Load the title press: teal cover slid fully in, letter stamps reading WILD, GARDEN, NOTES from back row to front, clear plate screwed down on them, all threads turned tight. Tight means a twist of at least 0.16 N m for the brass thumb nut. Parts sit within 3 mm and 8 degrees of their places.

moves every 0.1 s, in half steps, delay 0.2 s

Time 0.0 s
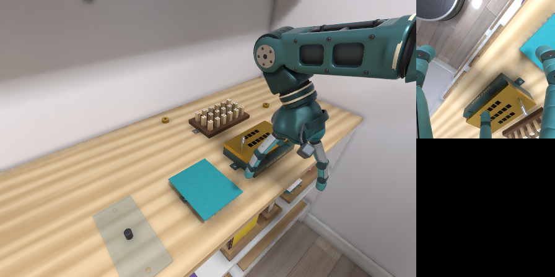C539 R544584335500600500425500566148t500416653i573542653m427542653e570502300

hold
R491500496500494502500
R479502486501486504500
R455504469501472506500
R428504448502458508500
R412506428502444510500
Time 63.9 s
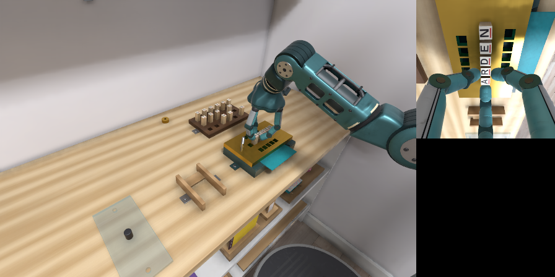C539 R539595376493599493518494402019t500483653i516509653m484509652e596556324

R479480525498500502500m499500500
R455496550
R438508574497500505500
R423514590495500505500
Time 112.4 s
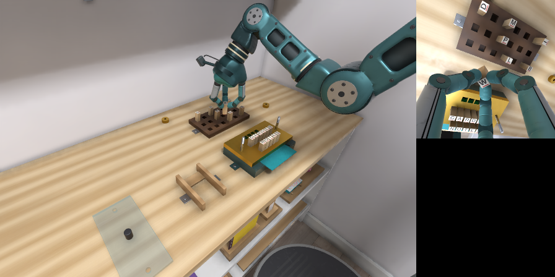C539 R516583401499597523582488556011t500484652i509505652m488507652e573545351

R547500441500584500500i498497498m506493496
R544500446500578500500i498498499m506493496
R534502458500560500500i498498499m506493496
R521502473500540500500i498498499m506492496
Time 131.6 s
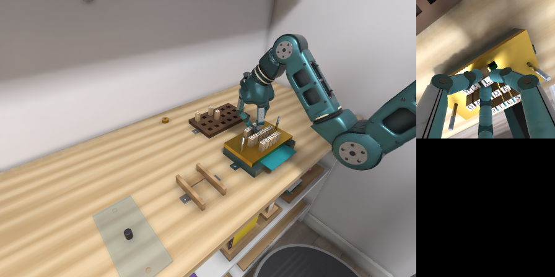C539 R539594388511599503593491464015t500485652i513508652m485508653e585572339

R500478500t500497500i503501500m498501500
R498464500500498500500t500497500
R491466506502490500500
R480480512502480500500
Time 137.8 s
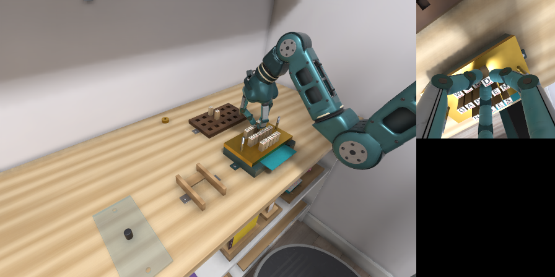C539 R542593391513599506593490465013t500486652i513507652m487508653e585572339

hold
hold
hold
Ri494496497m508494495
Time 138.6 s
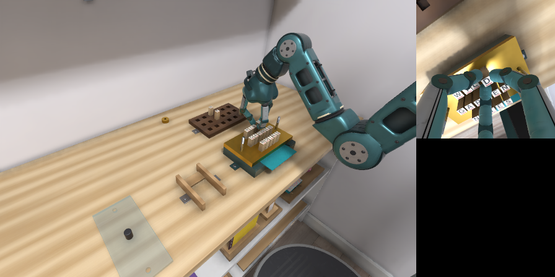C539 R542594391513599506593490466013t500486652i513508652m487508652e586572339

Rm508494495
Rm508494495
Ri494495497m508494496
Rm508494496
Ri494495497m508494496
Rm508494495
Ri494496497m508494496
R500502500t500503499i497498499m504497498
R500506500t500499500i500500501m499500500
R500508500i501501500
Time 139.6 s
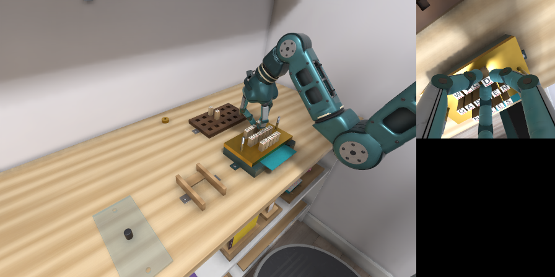C539 R542594391513599506593490466013t500486652i513508652m487508652e586572339

R502508500t500498500m499501500
Rt500498500i502501499m498501500
R500500500t500497500i503502500m497502500
R500486498t500492500i507504500m491505500
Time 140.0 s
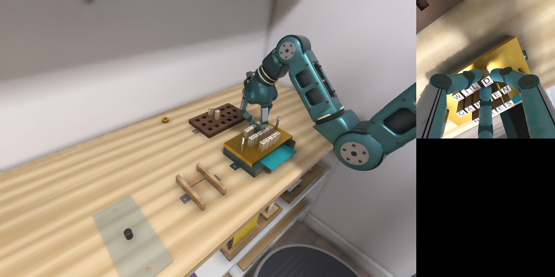C539 R542595391513599506593490466016t500484652i514508653m485508653e586572338

R500470498m490506500
R492454491500496500500m493504500
R482446481500490500500m498501500
R461456459498478500500t500499500m501499500
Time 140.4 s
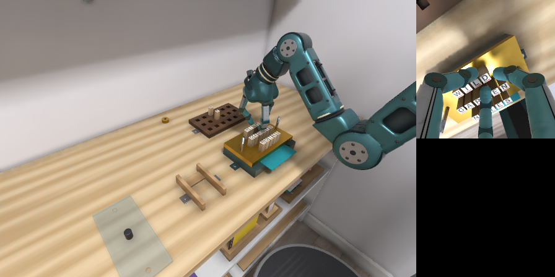C539 R542592391513599506593490465030t500477653i520511652m479512653e585572339

R438478435496466501500
R419496417494456501500
R412500408494450501500
R409500405495448503500
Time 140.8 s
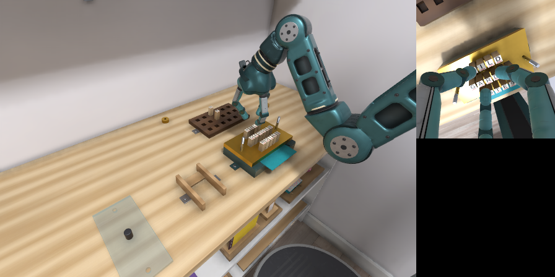C539 R534584383511599507597490480034t500475653i522512652m477513652e579570341

R408500403495448503500
R406500403495448503500
R406500403492448502500
R406500403492448502500
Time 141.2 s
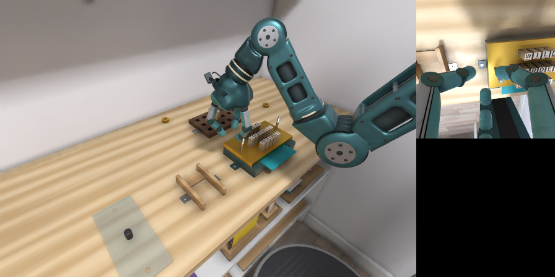C539 R518584366509599507599491512034t500475653i522512652m478513652e571568337

R406500403495448503500
R406500403495448503500
R408500403493448504500
R406500403493448504500
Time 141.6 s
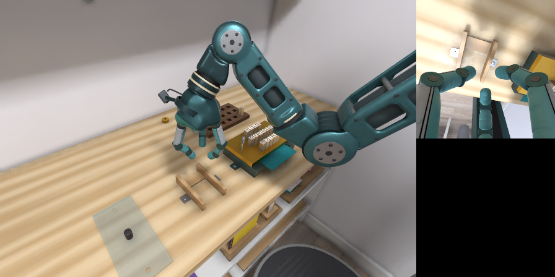C539 R496584343505600506585492552034t500475653i522512652m478513652e559563333

R406502403493448504500
R409512406493450504500
R412530412493452504500
R430544431495462503500
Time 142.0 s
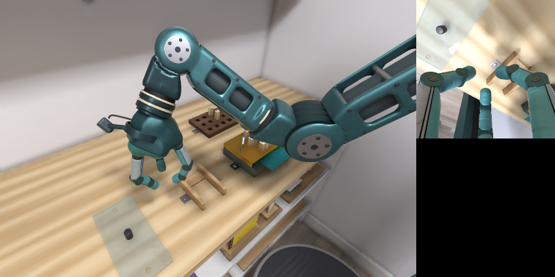C539 R477584322503600504560495580034t500475653i522512652m478513652e545554327

R454546454497474505500
R475534477497486505500
R488516492
hold
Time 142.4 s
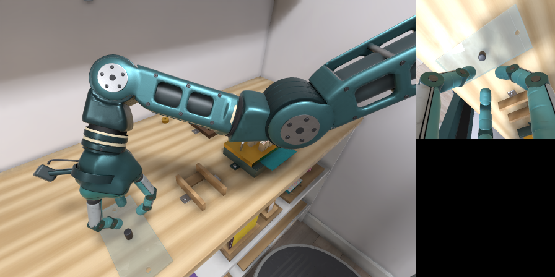C539 R462592307502600501536499593034t500475653i522512652m478513652e533542322

R501500504500500500500
hold
hold
R506506491
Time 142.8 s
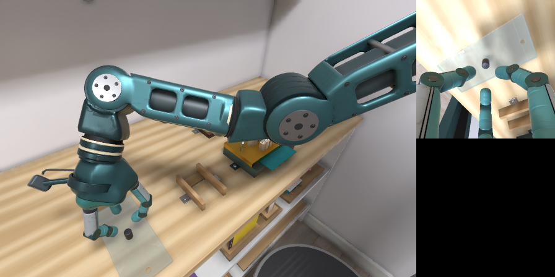C539 R461594306500600500534500594034t500475653i522512652m478513652e532541321

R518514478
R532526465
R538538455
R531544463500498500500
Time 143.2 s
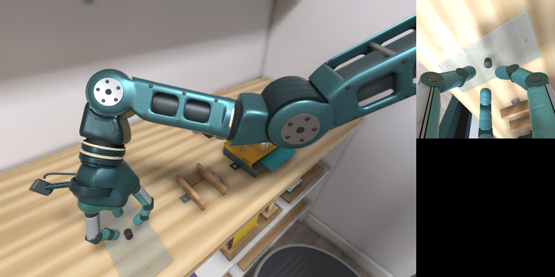C539 R462595304500600500534500594034t500475653i522512652m478513652e534543320

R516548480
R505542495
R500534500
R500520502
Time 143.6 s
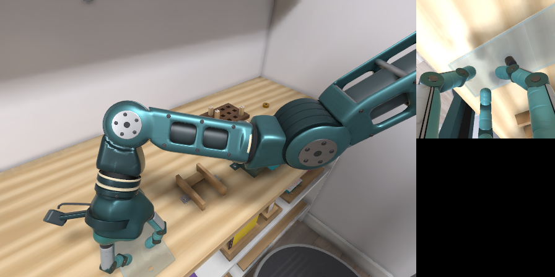C539 R468604297501600500533500594034t500475653i522512652m478513652e540549317

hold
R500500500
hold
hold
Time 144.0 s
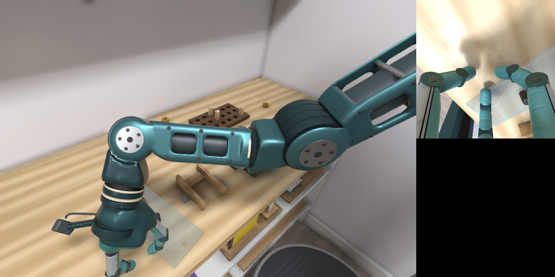C539 R468609297501600500533500594034t500475653i522512652m478513652e540550317

hold
R500488500
R500474502
R505452513500498502500
R510438529500492500500
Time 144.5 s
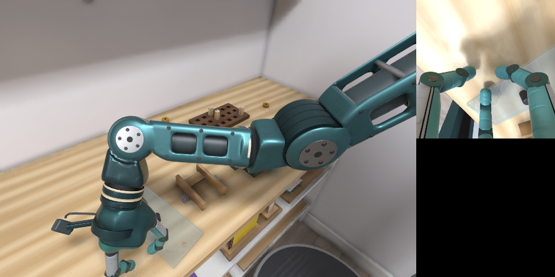C539 R468608297500600500533500594034t500475653i522512652m478513652e540549317

R518444559500484500500
R523460583500478500500
R524478579500480498500
R518488556500486498500
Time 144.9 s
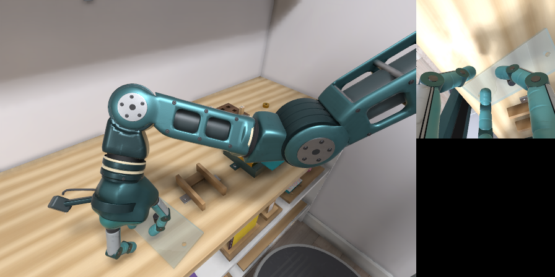C539 R470597303499600500527500596034t500475653i522512652m478513652e540550320

R508494529
hold
R500500500
hold
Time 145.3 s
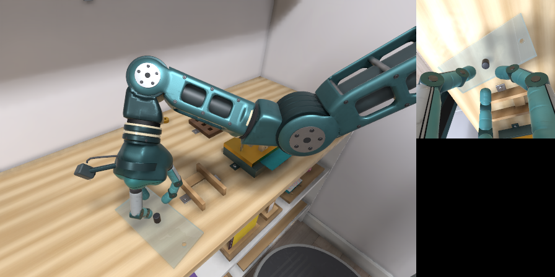C539 R474594316499600500517500598034t500475653i522512652m478513652e541551326

R500506500500498500500
R500530500
R500554500
R502562500
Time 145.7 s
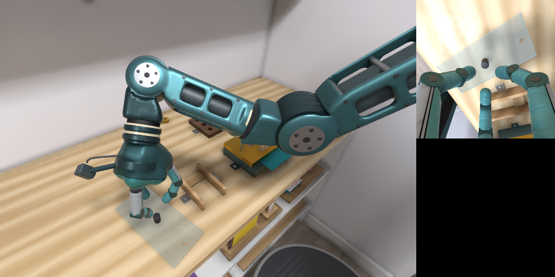C539 R474594316500600500517500599034t500475653i522512652m478513652e541551326

R500552500
R500538500
R500526500
hold
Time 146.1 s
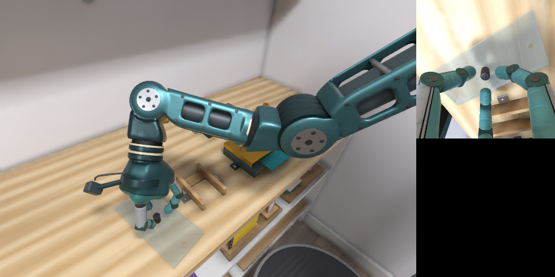C539 R474605316500600500516500599034t500475653i522512652m478513652e542552326

R502504500
hold
hold
Rt500503500i498499500m502499500
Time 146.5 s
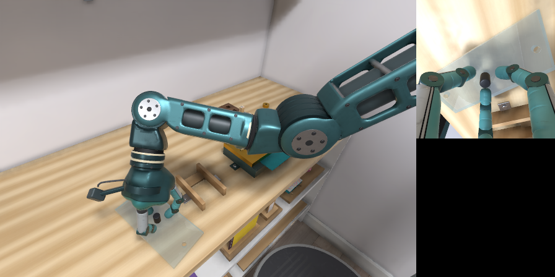C539 R474609316500600500516500599034t500475653i522512652m478513652e543552326

Rt500505500i496498500m504498500
Rt500505500
Rt500505500i496498500m504498500
Rt500505500i496498500m504497500
Rt500505500i496498500m504498500
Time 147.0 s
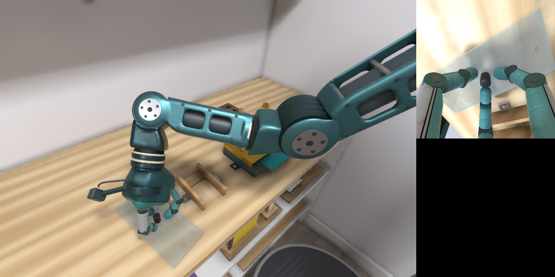C539 R474609316500600500516500599028t500478653i520511652m480512652e543552326

Rt500505500i496498500m504497500
Rt500505500i496498500m505497500
Rt500501500i496498500
Rt500499500i496497500m505497500
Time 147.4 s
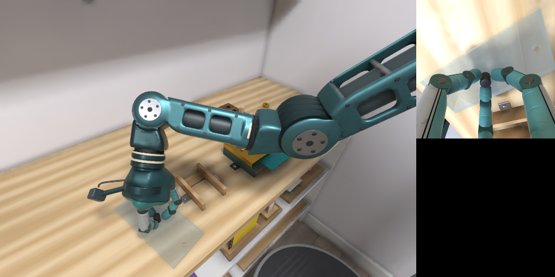C539 R474609316500600500516500599018t500484653i515509652m484509653e543552326

Rt500504498i496497498m504497498
Rt500510495i490494494m510494494
Rt500515493i485491490m515491490
Ri484491490m516491490
hold
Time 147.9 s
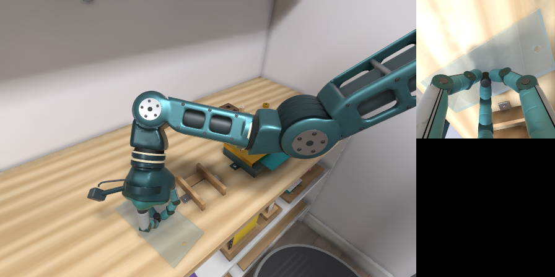C539 R474609316500600500516500599012t500485653i513507653m488507653e543552326

R500498500
R500492500m515491490
R500468500m515491490
R500442502
R503420504500502500500
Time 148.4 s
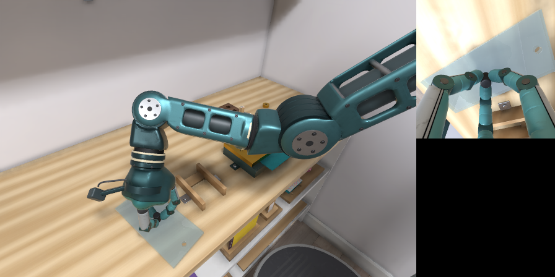C539 R474608316500600500516500599010t500487652i512507652m488507652e543552326

R510412508500506500500
R523408524500518500500
R541414541500532498500
R561440559500546498500
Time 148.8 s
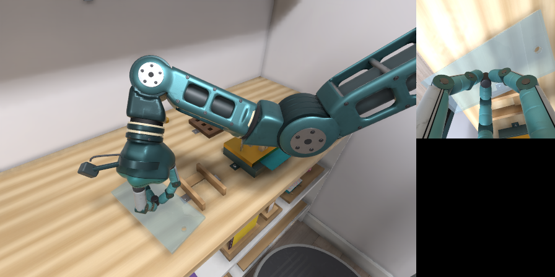C539 R475591317499600500519500598010t500487652i512507652m488507652e542552326

R576468572500556498500
R586488580500562498500
R588496582500564498500
R588502582502564498500
